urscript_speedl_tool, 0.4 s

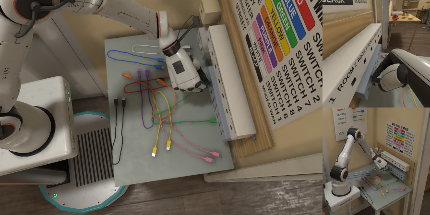R 165 787 372, 60 79 8, 10 2 -99, 0, tips 17 58 176, 25 71 176, 9 64 89, -14 61 80, -31 60 72. Camera 920, -1 95 32, 100 1 0

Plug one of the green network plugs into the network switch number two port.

speedl(in_tool([0.004, -0.002, -0.019, 0.00, 0.00, 0.00]), a=5)
rq_move(255)
set_thumb([-0.006, -0.077, 0.028])
set_index([-0.012, 0.071, 0.026])
set_middle([0.000, -0.005, 0.022])
set_ring([0.001, -0.006, 0.022])
set_little([0.001, -0.008, 0.019])
